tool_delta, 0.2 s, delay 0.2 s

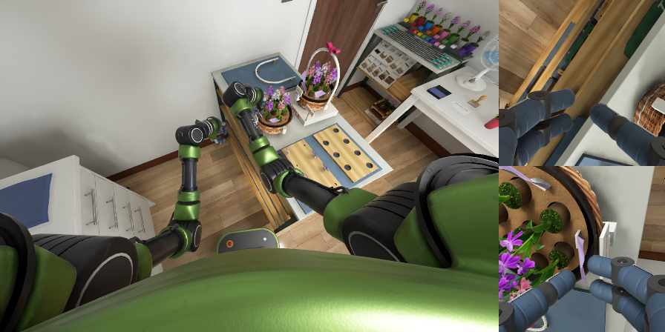R 43 623 637, 17 91 37, -84 33 -43, 10, tips 0 -14 144, 12 13 146, -12 13 146. L -128 655 494, 22 91 35, 47 -41 78, 13, tips 0 16 145, 12 -14 146, -12 -15 146. Base. Camera 804, 0 89 45, 100 0 0

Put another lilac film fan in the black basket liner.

R502445429468495518504t500498501i500502501m500501500 L386539529500488524501t500501500i500500500m500500500 B500500500
